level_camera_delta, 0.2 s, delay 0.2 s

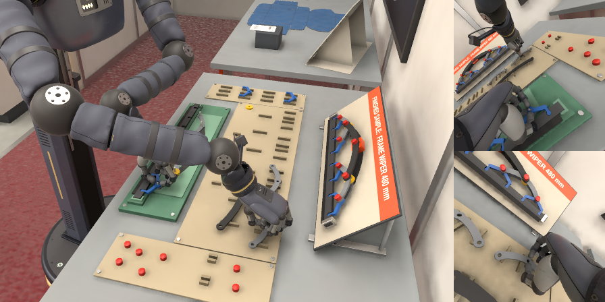R 102 651 614, 0 100 0, 97 0 -24, 4, tips 18 32 107, 19 59 108, 7 44 66, -10 41 60, -22 40 54. L -157 641 750, 1 100 -7, -94 3 35, 5, tips 17 -32 106, 18 -60 108, 7 -45 63, -10 -44 56, -22 -42 51. Camera 658, 1 58 81, 100 -2 0

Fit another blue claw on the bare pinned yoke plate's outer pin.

R500501500500500500496t500506497i500493497m500501497r500501498l500501498 L508480510500500500508t500505501i499493500m500502507r500502505l500501503
